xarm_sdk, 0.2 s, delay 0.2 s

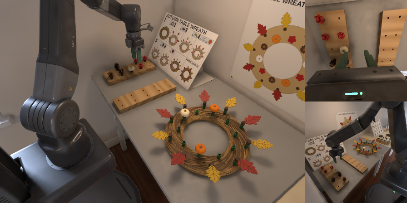R 553 227 134, 0 0 -100, -16 -99 0, 48. Base. Camera 71 -503 618, 46 58 -67, 77 -64 -3
arm.set_servo_cartesian([552.9, 226.8, 134.0, 179.7, -0.1, -9.0])
arm.set_gripper_position(374)
base.move(0.0, 0.0, 0.0)

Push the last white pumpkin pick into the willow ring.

arm.set_servo_cartesian([546.5, 283.2, 103.5, 180.0, 0.0, -8.9])
base.move(-0.1, 0.1, 0.0)
